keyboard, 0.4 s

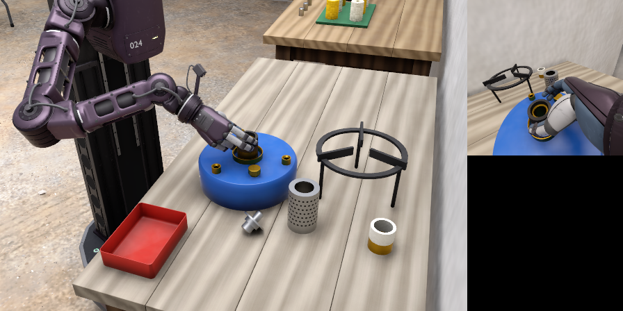R 7 551 901, 69 64 33, 42 0 -91, 56, tips 13 5 105, 20 73 105, 5 74 105, -8 33 55, -18 33 50. Base. Camera 1474, -2 55 83, 100 3 0

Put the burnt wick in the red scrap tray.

> d3 f7 w1 x30 thumb 0 18 -2 index -1 -12 -1 middle 0 -11 -2 ring 0 1 -1
